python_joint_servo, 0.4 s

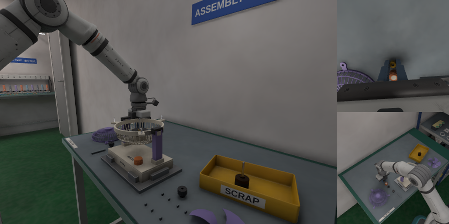R joints 10 38 92 0 51 4, 633 -100 25, -1 0 -100, -24 -97 0, 15. Torso joints 372. Base. Camera 98 -593 275, 83 53 -19, 54 -84 1
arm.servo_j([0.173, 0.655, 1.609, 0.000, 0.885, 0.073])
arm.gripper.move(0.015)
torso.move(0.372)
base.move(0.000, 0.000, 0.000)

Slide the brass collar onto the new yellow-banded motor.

arm.servo_j([0.214, 0.502, 1.585, 0.000, 1.061, 0.032])
arm.gripper.move(0.009)
